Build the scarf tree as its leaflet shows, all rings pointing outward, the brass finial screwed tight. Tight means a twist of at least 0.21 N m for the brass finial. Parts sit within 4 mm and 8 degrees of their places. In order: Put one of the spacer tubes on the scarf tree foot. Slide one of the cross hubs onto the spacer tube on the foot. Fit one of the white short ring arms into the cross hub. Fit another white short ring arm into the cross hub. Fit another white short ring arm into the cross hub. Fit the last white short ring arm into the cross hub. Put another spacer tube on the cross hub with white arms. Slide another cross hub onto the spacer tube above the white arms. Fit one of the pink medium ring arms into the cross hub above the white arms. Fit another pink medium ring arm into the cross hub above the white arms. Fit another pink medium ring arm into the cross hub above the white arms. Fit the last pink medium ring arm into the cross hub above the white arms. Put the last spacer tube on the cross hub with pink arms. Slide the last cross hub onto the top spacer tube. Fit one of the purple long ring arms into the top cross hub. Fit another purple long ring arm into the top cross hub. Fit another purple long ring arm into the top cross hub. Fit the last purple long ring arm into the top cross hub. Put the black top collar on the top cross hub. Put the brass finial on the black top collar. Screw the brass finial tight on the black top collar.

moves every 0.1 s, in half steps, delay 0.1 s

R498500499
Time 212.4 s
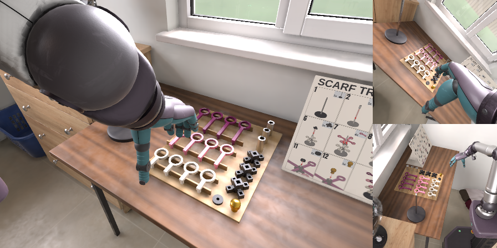C537 R485566321500600500535500594096t515488623i521606624m504606625r487607622l472604602e403472307

R498496499
R497488501e500488500
R497476501e500476500
R499462502e500460500
R500450500e500452500
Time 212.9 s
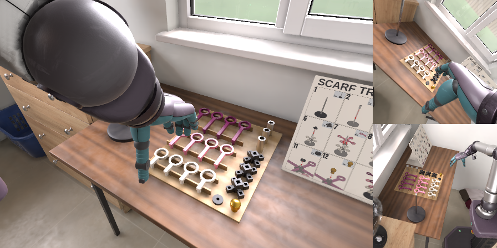C537 R485565321500600500535500594096t515488623i521606624m504606625r487607622l472604602e403470307

R500438500e497446501
R498434499e495444502
R498438499e495444502
R498442499e497446501
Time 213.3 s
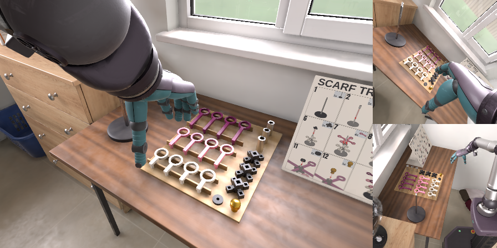C537 R485555321500600500535500594096t515488623i521606624m504606625r487607622l472604602e403462307

R498444499e500446500
R497444501e500446500
R497448501e500446500
R497448501e500446500
